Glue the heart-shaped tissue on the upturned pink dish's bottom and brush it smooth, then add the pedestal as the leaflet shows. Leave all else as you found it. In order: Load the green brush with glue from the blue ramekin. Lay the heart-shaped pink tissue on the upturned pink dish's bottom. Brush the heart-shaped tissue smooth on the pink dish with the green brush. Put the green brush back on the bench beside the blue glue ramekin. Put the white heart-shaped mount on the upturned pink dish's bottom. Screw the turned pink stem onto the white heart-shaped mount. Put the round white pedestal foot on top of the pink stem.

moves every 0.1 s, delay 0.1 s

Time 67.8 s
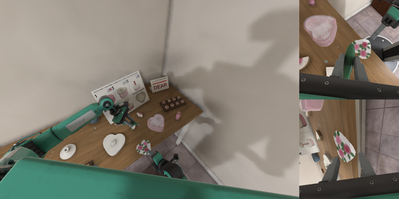C548 R500690301448563558542578453044e579649191 L474653334559579485475500403021e372620283

R501508499e501501502
Re500500501
R501500499
hold
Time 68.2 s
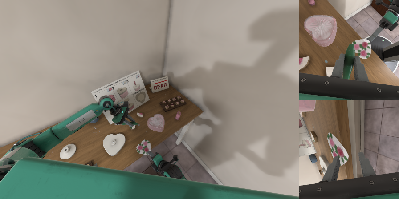C548 R501694301448563558542578453044e579649191 L474653334559579485475500403021e372620283

hold
hold
R497498503
R494498507
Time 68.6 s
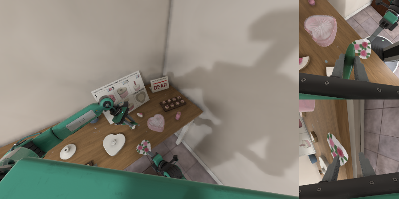C548 R501694301448563558542578453044e579649191 L474653334559579485475500403021e372620283

R493498508
R494498507
R497499504
hold
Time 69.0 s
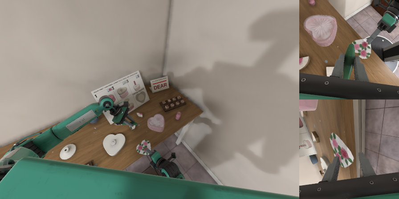C548 R498694305448563558542578453044e576651194 L474653334559579485475500403021e372620282

hold
R501499499500500500460
R501499499500500500460
R500499499501500500460
